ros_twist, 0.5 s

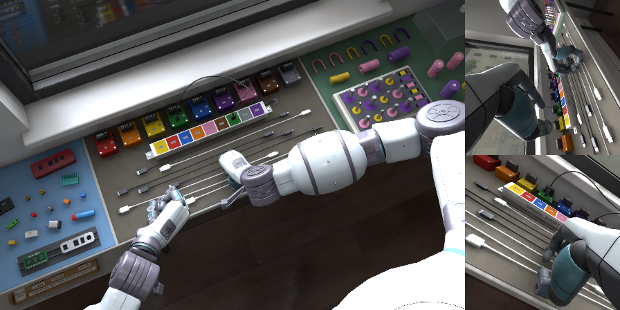R 550 -7 9, -1 6 -100, 100 2 0, 4, tips 24 41 133, 26 76 135, 9 54 93. L 512 198 182, 75 7 -66, -23 96 -16, 13, tips 21 -34 154, 23 -82 155, 9 -54 93. Base. Camera 148 151 1299, 34 -14 -93, -39 -92 0

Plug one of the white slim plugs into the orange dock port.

right_twist: {linear: {x: -0.006, y: 0.079, z: 0.003}, angular: {x: 0.00, y: 0.00, z: 0.00}}
right_gripper: {position: 0.004}
right_thumb: {thumb_x: 0.000, thumb_y: 0.000, thumb_z: 0.000}
right_index: {index_x: 0.000, index_y: 0.000, index_z: 0.000}
right_middle: {middle_x: 0.000, middle_y: 0.000, middle_z: 0.000}
left_twist: {linear: {x: 0.001, y: 0.077, z: 0.002}, angular: {x: 0.00, y: 0.00, z: 0.19}}
left_gripper: {position: 0.013}
left_thumb: {thumb_x: 0.000, thumb_y: 0.000, thumb_z: 0.000}
left_index: {index_x: 0.000, index_y: 0.000, index_z: 0.000}
left_middle: {middle_x: 0.000, middle_y: 0.000, middle_z: 0.000}
cmd_vel: {linear: {x: 0.000, y: 0.000}, angular: {z: 0.000}}
